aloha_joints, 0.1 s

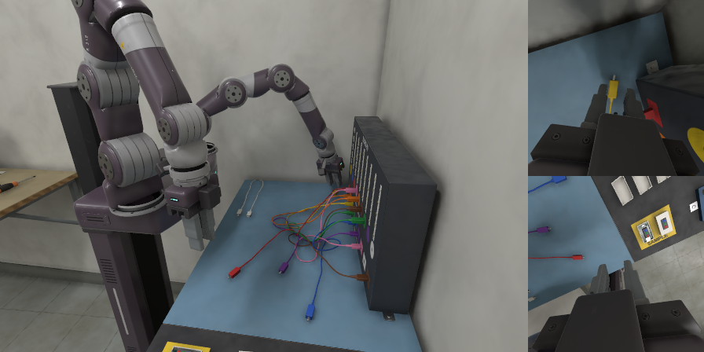R joints 28 -7 13 141 1 30 -12, 255 -291 230, 5 -2 -100, -30 -95 0, 26. L joints 18 56 8 87 -49 14 90, 552 390 55, 27 27 -92, 87 -49 11, 29. Torso joints 729. Base. Camera 464 -731 562, -17 90 -40, 98 17 -3
[0.315, 0.973, 0.138, 1.516, -0.849, 0.236, 1.565, 0.30, 0.495, -0.121, 0.232, 2.463, 0.018, 0.515, -0.207, 0.27, 0.729, 0.000, 0.000, 0.000]

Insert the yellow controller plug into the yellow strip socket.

[0.308, 0.989, 0.147, 1.486, -0.851, 0.259, 1.613, 0.30, 0.495, -0.120, 0.232, 2.463, 0.017, 0.516, -0.206, 0.27, 0.729, 0.000, 0.000, 0.000]
